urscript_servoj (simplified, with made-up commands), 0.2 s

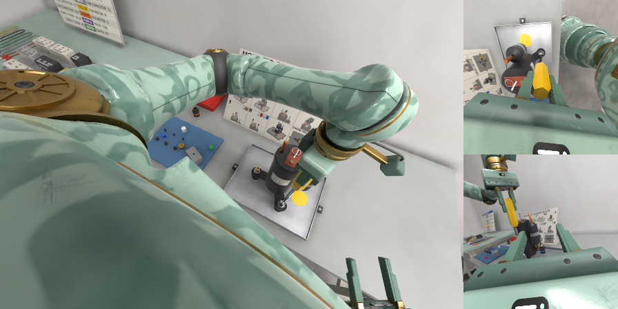R joints -34 11 3 112 151 -62 74, 293 -162 215, 68 69 25, 71 -70 1, 60. L joints 71 20 -72 121 130 -141 -122, 331 45 295, 0 0 -100, -100 4 0, 28. Torso joints 405. Base. Head 44 59. Camera 93 47 666, 37 36 -86, 69 -72 0
right: servoj([-0.5885, 0.1996, 0.0601, 1.9612, 2.6281, -1.0841, 1.2886])
right: rq_move(116)
left: servoj([1.2424, 0.3405, -1.2524, 2.1128, 2.2768, -2.4619, -2.1267])
left: rq_move(189)
set_torso([0.405])
set_base([0.000, 0.000, 0.0000])
set_head([0.7683, 1.0303])

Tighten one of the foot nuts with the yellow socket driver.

left: servoj([1.2445, 0.3399, -1.2522, 2.1110, 2.2792, -2.4620, -2.1278])
left: rq_move(155)
set_base([0.000, 0.000, -0.0004])
set_head([0.7658, 1.0294])
